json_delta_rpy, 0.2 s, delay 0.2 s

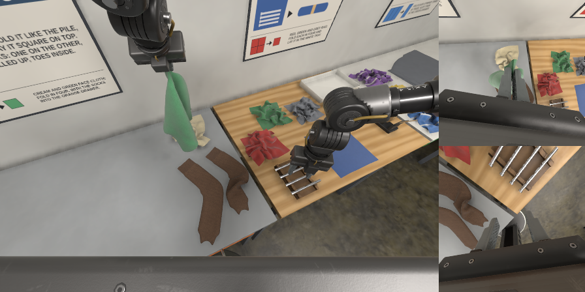R 422 -279 1039, -1 0 -100, -23 -97 0, 50. L 587 140 1339, 61 7 -79, 12 -99 0, 5. Base. Head 0 54. Camera 124 1 1617, 58 0 -81, 0 -100 0

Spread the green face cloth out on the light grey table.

{"left": {"grip": 0.00}, "base": {"forward": 0.0, "left": 0.0, "turn_left": 5.3}}
